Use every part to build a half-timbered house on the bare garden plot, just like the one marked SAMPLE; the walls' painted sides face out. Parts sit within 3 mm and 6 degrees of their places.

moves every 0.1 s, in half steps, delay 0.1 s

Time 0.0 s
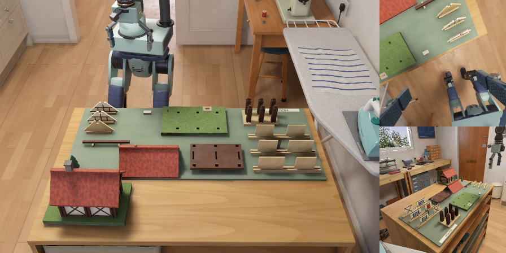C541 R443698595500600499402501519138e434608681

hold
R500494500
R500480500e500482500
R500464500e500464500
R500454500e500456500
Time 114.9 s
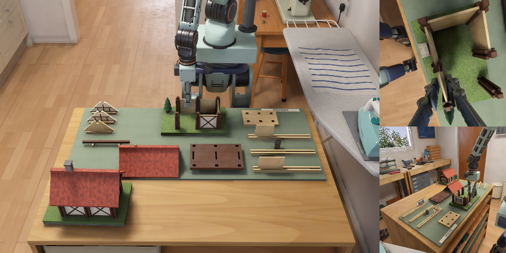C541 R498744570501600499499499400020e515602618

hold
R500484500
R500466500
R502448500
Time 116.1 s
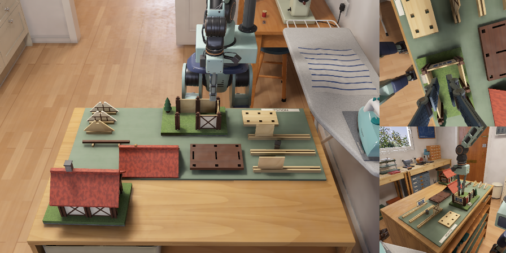C541 R528728556500600499499499400020e526599622

R602514450
R602516450
R604514450
R602514450
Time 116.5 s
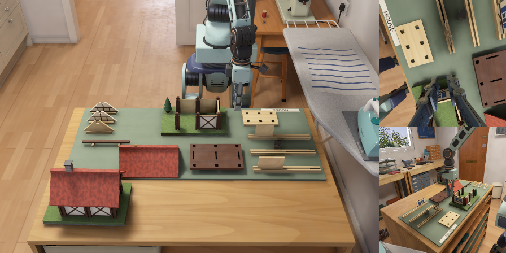C541 R551731545501600499499499400020e532603610

R600516452
R586522458
R568526468
R538528482
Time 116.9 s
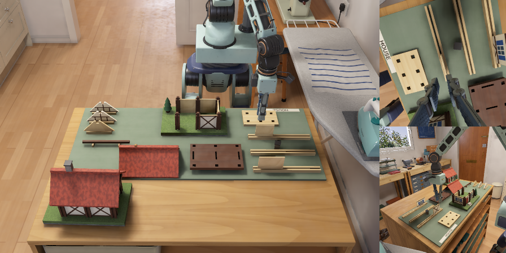C541 R570736537501600499499499400020e539610599

R514528492
R502516498
hold
hold
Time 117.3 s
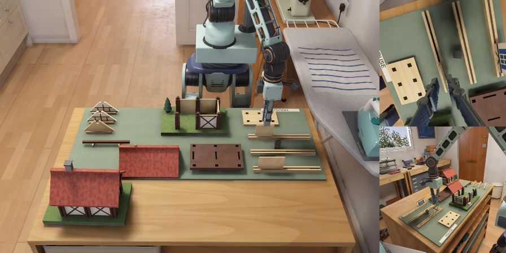C541 R572739536501600498498498400020e541612596

R500500500
hold
R500506500
R500516500
R500526500
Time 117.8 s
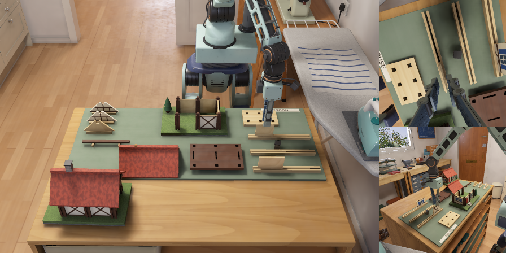C541 R572740536502600498498498400020e541613595

R500534500
R500534500498500500500
R500526500
R500516502
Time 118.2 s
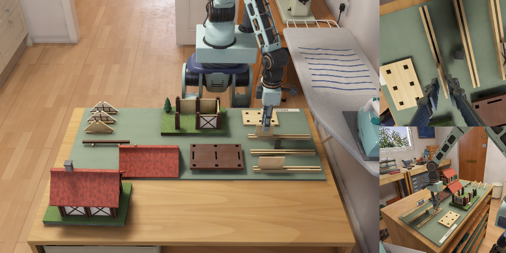C541 R572747536501600498498498400020e542616592

hold
hold
hold
R500500500500500500480
hold
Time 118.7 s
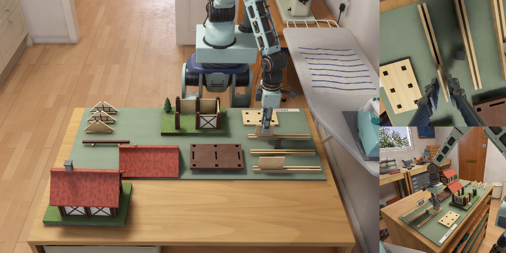C541 R572748536502600497498498400020e542616592

hold
hold
hold
hold
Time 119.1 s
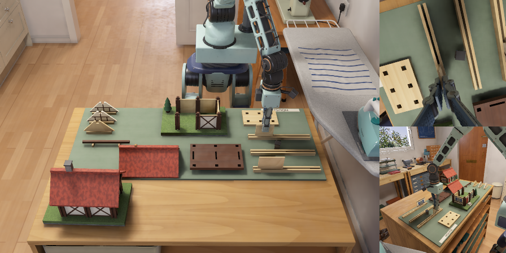C541 R572749536502600498498498400003e542616592

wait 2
R500484500
R498468500
R496452500
R492440500500504500500
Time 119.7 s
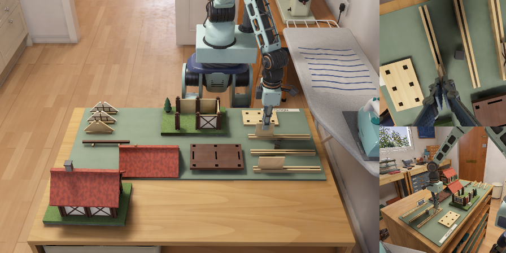C541 R572744536501600498499498400003e541613595

R474428504500522500500
R456426506502542500500
R450440508502558500500
R452460506502566500500
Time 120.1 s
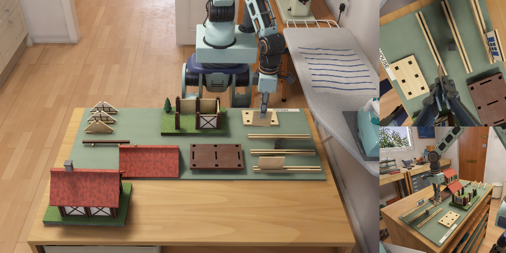C541 R565729537501600497477498403003e538606605

R452474506502570500500
R450482506500572502500
R450486506500572502500
R450488508502572500500
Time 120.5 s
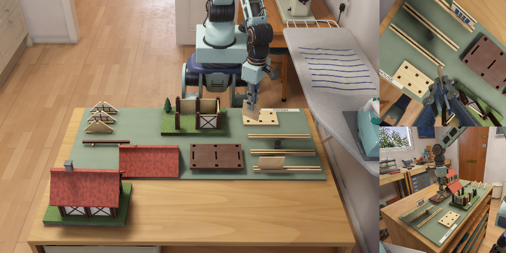C541 R554723538500600497430498429003e537603611

R450490506502572500500
R450492506500572500500
R450494508500572502500
R448494508500572502500
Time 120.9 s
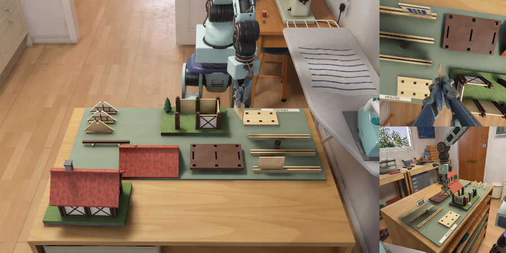C541 R543721539500600498403499476003e536602613

R448494508500570500500
R448496508500570500500
R448496506500572500500
R450494506500572500500
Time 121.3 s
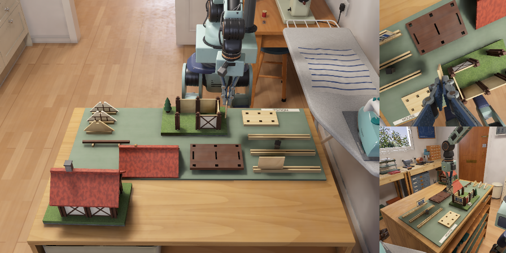C541 R532720541499600499404499530003e535601615

R450494506500572500500
R448494508500572502500
R448494506500572502500
R448494506500572500500
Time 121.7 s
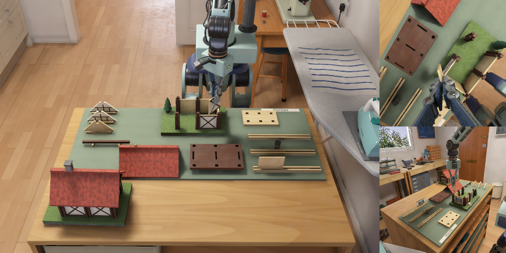C541 R520719542499600499434500575003e534601615

R446494508500572500500
R442496508500570500500
R432500510500562502500
R426508510500550502500
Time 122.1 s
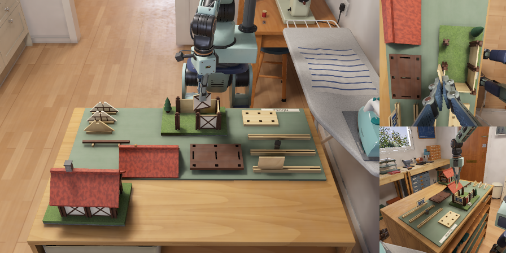C541 R508717543499600500482500598003e532602614

R446518508498530500500
R472524504
R490516502500502502500
hold
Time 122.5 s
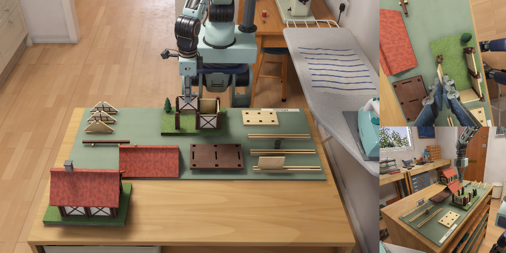C541 R498721545499600500501500600003e530603611

hold
R502504500
R502510500502500500500
R502518500
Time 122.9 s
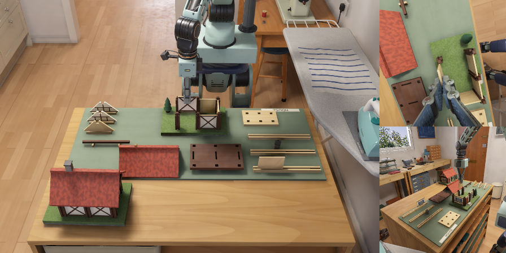C541 R498722545499600500501500600003e531603610

R500522500
R500520500
R500514500
R500508500
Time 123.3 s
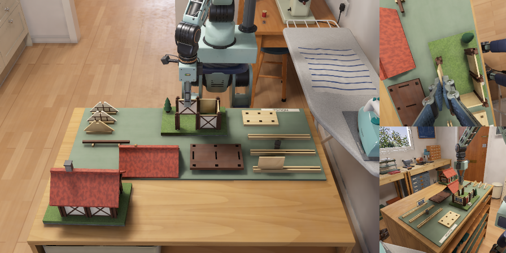C541 R498726545499600501501499600003e530605608

hold
hold
hold
R500510500
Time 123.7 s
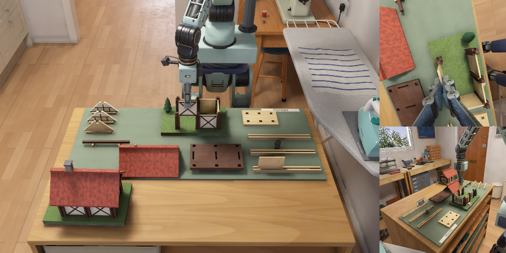C541 R498727545499600501501499600003e530605607

R500526500
R500542500498500500500
R500552500
R500554500
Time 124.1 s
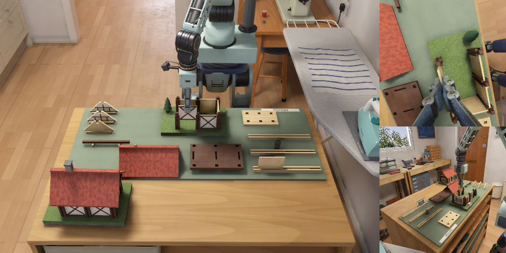C541 R498735545499600500501500600003e530607603

R500550500
R500536500
R500520500
R500508500
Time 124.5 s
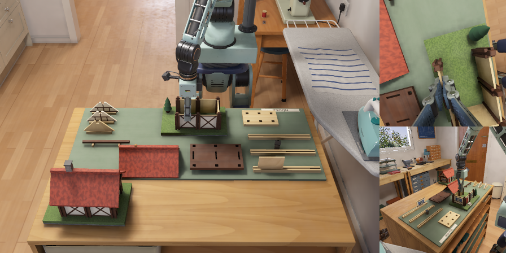C541 R498744545499600500501500600003e529611598

hold
hold
R500502500500500500514
hold
hold
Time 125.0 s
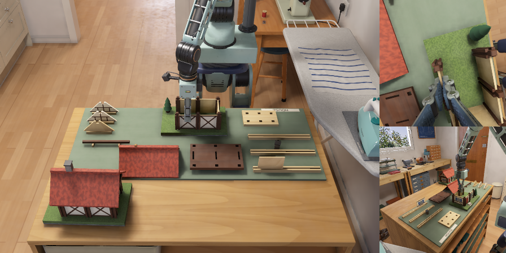C541 R498744545499600500501500600007e529611598

hold
hold
hold
hold
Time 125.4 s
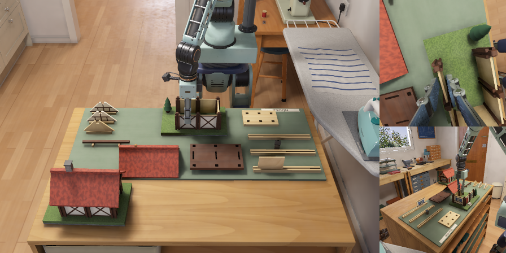C541 R498744545499600500501500600020e529611598

hold
R500482500
R500462500
R502438498
R508424494
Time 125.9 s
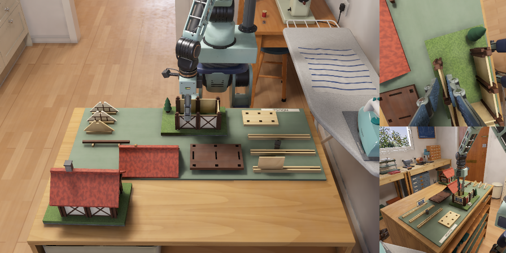C541 R498736545499600500501500600020e530608603

R532424476
R558434458
R582468440
R594504430
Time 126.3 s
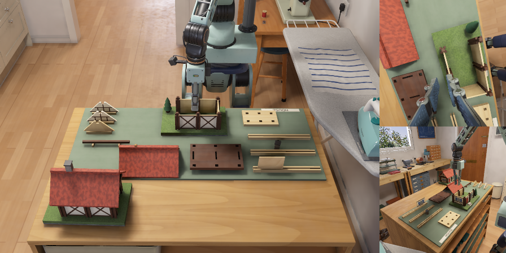C541 R513723535499600500501500600020e535605606

R598524426
R600526426
R600524428
R600524430
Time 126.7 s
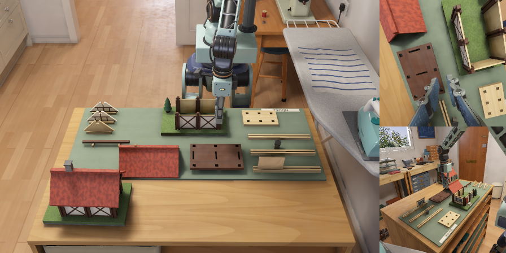C541 R532728521498600501501499600020e544613595

R598524428500502500500
R598522428
R598522428
R596522430
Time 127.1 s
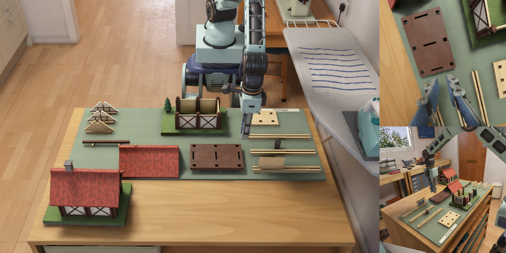C541 R554733506498600501502499600020e553626584

R590522434
R576522444
R552522462
R524522480
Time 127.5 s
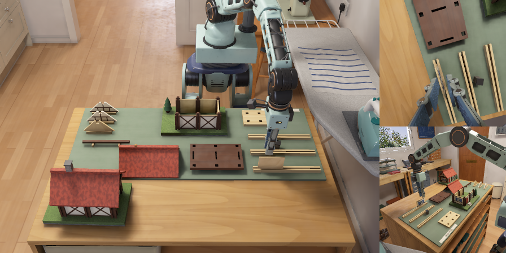C541 R571738494498600502502499600020e560641576

R508512492
hold
hold
hold
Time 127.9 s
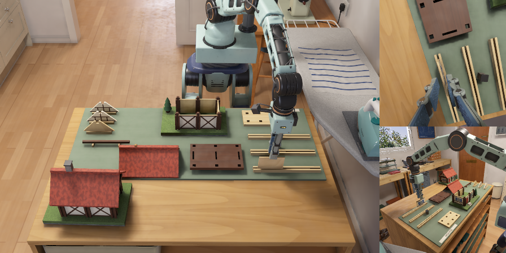C541 R572739493499600501502499600020e560643575

hold
hold
R500512500
R500524500
R500534500
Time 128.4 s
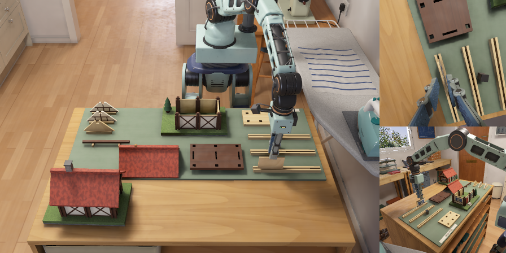C541 R572741493499600501502499600020e561643575

R500536500
R500530500
R500520500
R500510500
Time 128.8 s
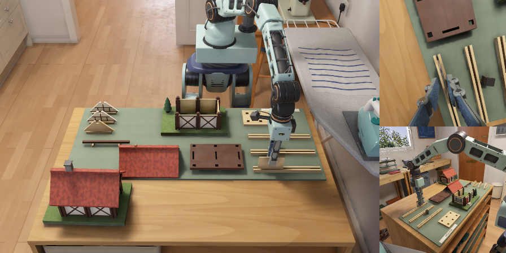C541 R572747493499600501502499600020e561646574

hold
R500500500
hold
R500498500500500500480
hold
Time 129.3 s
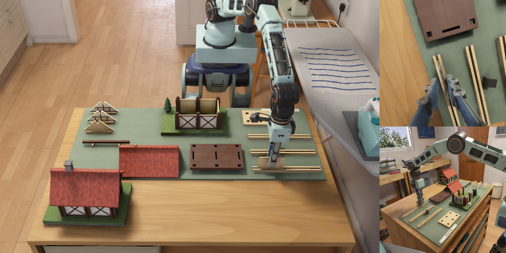C541 R572748493499600501502499600020e561646574

R500500500
hold
hold
hold
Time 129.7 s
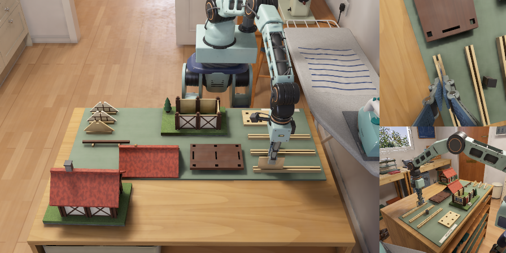C541 R572748493499600501502499600003e561646574

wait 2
R500486500
R500470500
R496450504
R488438510500498500500
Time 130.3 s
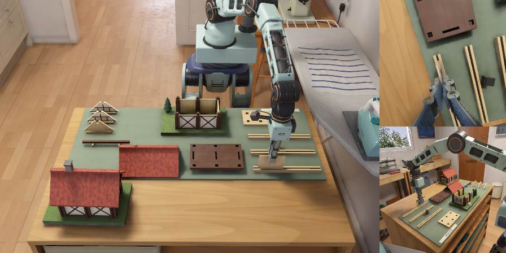C541 R572744493499600501502499600003e561643575

R464428528502490500500
R440426548502478500500
R420438564500462500500
R410460572502448500500
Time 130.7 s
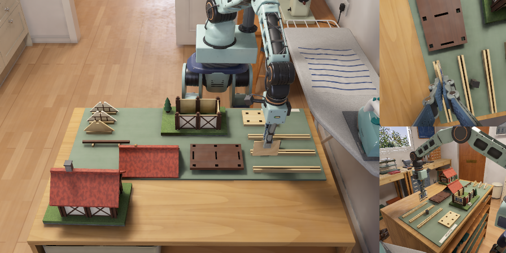C541 R562729501499600500490500599003e554626585

R404476576502438500500
R402482576502436500500
R402484578502436502500
R404486578502436502500
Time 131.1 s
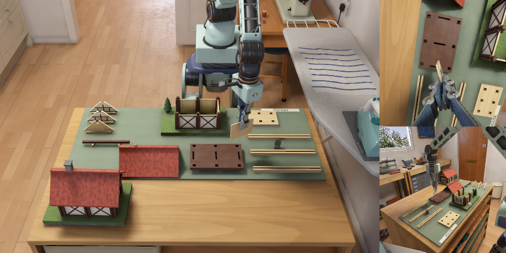C541 R541723517499600499447500585003e541612597

R404488578502436500500
R404486578502436500500
R402486578502434500500
R404486576502436500500
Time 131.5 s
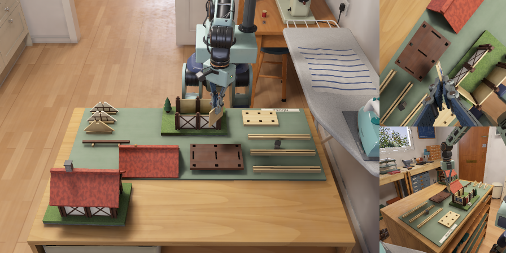C541 R519720534499600498413500549003e530603610

R404486576500440500500
R406488576500446500500
R412494572502460500500
R426504558502474500500
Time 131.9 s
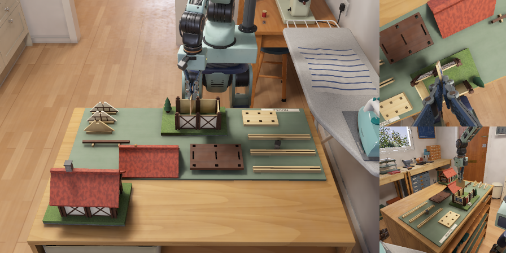C541 R498718550500600497400500509003e524599621

R452518538
R476524518
R492516506
R498506500500498502500
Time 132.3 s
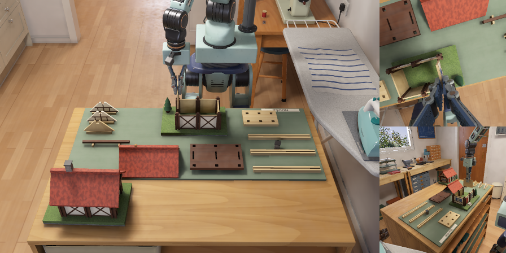C541 R488721557500600498400500501003e521599621

hold
R500500500500500500500
hold
R500504500
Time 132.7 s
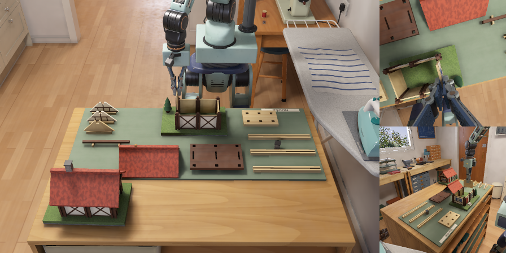C541 R488722557500600498400500501003e521599621

R500510500
R500516500
R500520500
R500520500
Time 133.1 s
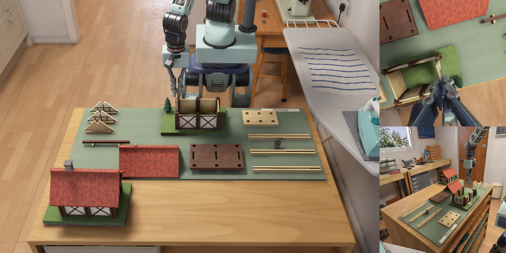C541 R488724557500600498400500501003e521600619

R500516500
hold
hold
hold
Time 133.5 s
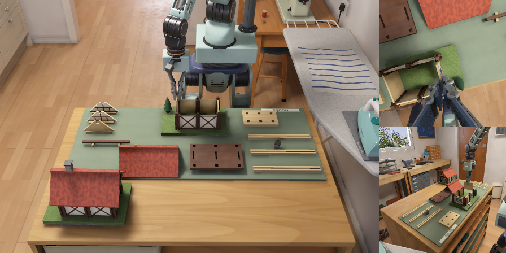C541 R488727557500600498400500501003e520601618

R500512500
R500526498
R500542498
R500552500
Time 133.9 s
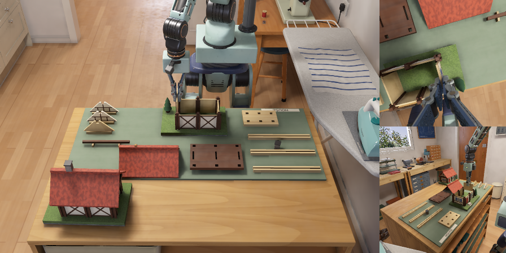C541 R488731557500600498400500501003e519602615

R500554500
R500548500
R500534502
R500520502
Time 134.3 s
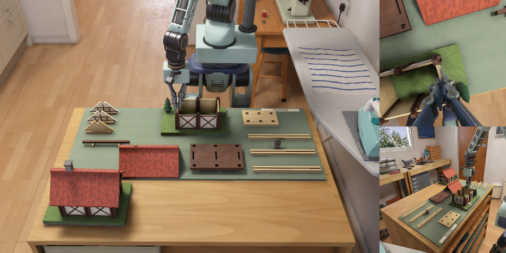C541 R488742557500600498400500501003e516606609

R500508500
hold
hold
R500502500500500500510
hold
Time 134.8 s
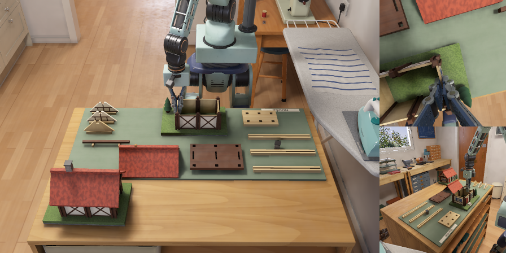C541 R488743557500600498400500501003e516606608

hold
hold
hold
hold
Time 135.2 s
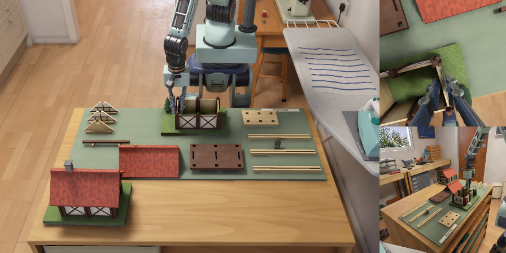C541 R488744557500600498400500501016e516606608

R500484500500500500540
R502466498500500500540
R510448488500502500540
R520444476500508500540
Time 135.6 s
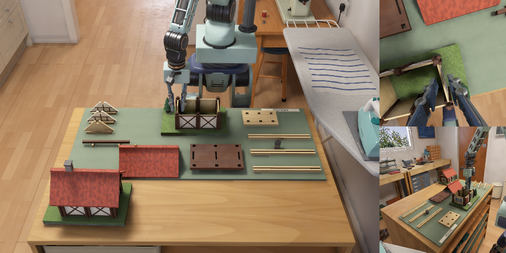C541 R489737556500600498400500501039e518604612

R538464452500526500540
R556488430500546500540
R564504422502558500540
R558508428502564502540
